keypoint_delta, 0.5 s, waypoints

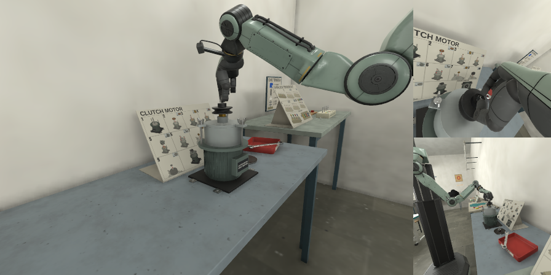R 59 48 717, -1 99 10, -2 -10 99, 4, tips 22 38 128, 24 69 131, 8 54 76, -13 52 67. Base. Camera 337, -1 24 97, 100 4 0

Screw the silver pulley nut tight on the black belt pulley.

R492501499505500504527501489t501508497i502492495m500500501r500500500
